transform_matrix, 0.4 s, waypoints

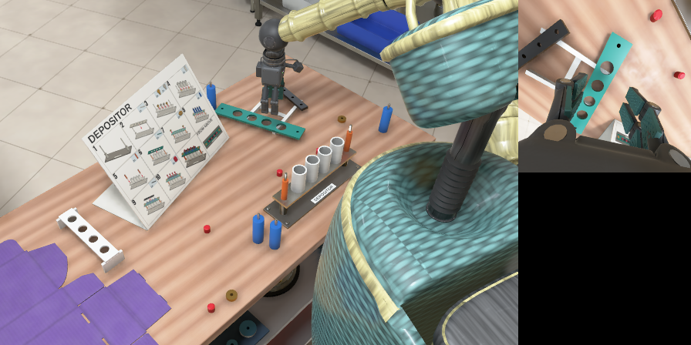R 838 -151 119, 0 -1 -100, -77 64 0, 67. Base. Camera -257 457 1106, 62 -32 -72, -45 -90 2
matrix: -0.644 -0.765 -0.004 0.838 -0.765 0.644 -0.010 -0.151 0.011 -0.003 -1.000 0.119; gripper: 0.067
base: 0.000 0.000 0.000

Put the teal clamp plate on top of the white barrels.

matrix: -0.776 -0.630 0.004 0.881 -0.630 0.776 -0.008 -0.128 0.002 -0.009 -1.000 0.062
